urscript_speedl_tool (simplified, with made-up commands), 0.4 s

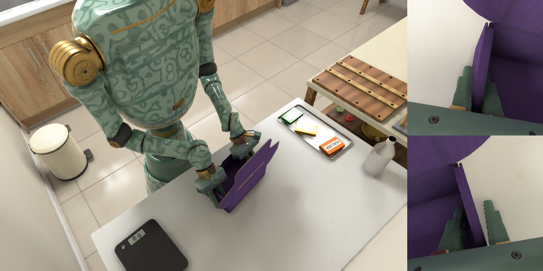R -10 968 476, 32 80 -51, -76 -11 -64, 24. L 134 970 633, 44 79 -42, -69 0 -72, 9. Base. Camera 1001, -6 77 63, 100 7 0

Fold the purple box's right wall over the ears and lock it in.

right: speedl(in_tool([0.012, -0.015, -0.016, 0.31, -0.01, -0.01]), a=5)
right: rq_move(239)
left: speedl(in_tool([0.000, 0.000, 0.000, 0.00, 0.00, 0.00]), a=5)
left: rq_move(254)
set_base([0.000, 0.000, 0.000])
